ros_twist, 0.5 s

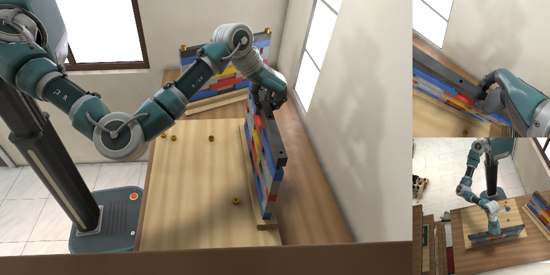R 670 -244 295, 0 0 -100, 99 -16 0, 17, tips 15 29 124, 24 61 125, 7 61 125, -10 43 56, -22 42 51. Base. Camera 417 -797 743, 11 71 -70, 99 -17 -2

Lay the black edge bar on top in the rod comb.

twist: {linear: {x: 0.001, y: 0.000, z: -0.043}, angular: {x: 0.02, y: 0.03, z: 0.00}}
gripper: {position: 0.002}
thumb: {thumb_x: 0.000, thumb_y: -0.008, thumb_z: 0.003}
index: {index_x: 0.001, index_y: 0.003, index_z: 0.001}
middle: {middle_x: 0.000, middle_y: 0.002, middle_z: 0.003}
ring: {ring_x: 0.000, ring_y: 0.000, ring_z: 0.000}
little: {little_x: 0.000, little_y: 0.000, little_z: 0.000}
cmd_vel: {linear: {x: 0.000, y: 0.000}, angular: {z: 0.000}}
